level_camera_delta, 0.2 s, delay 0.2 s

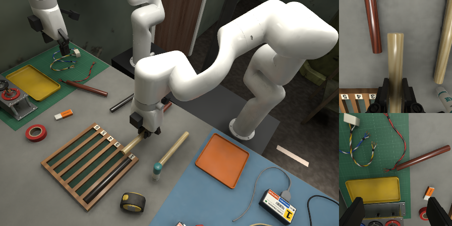R -336 516 671, 0 100 0, 78 0 -62, 89. L 4 616 405, 0 100 0, 78 0 -62, 19. Camera 705, 11 78 62, 99 -14 0

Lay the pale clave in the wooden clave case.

R500500500 L423501425500500500492
